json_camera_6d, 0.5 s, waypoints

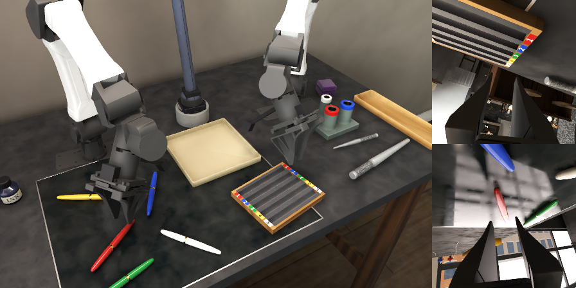R -193 151 758, -24 97 6, 91 24 -33, 32. L 186 33 861, 39 92 1, 74 -32 59, 32. Camera 645, -1 -77 -64
{"right": {"position": [-0.193, 0.151, 0.758], "rotation": [0.333, 0.028, 0.943, 0.912, 0.243, -0.329], "gripper": 0.032}, "left": {"position": [0.186, 0.033, 0.861], "rotation": [-0.540, 0.224, 0.811, 0.744, -0.322, 0.585], "gripper": 0.032}}

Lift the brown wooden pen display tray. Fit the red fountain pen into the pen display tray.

{"right": {"position": [-0.193, 0.151, 0.758], "rotation": [0.333, 0.028, 0.942, 0.912, 0.243, -0.330], "gripper": 0.032}, "left": {"position": [0.185, 0.037, 0.863], "rotation": [-0.499, 0.220, 0.838, 0.768, -0.336, 0.545], "gripper": 0.032}}
